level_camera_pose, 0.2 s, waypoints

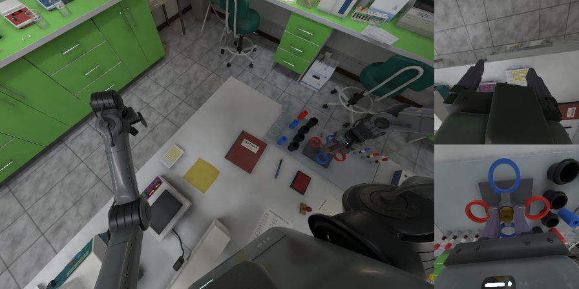R 581 693 255, 1 100 0, -85 0 52, 31. L -379 585 304, -16 99 7, 84 10 53, 94. Camera 813, 0 93 36, 100 0 0
R645673314501600500415500552031 L405646326484599507584510553094

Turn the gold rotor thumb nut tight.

R645673314501600500415500552041
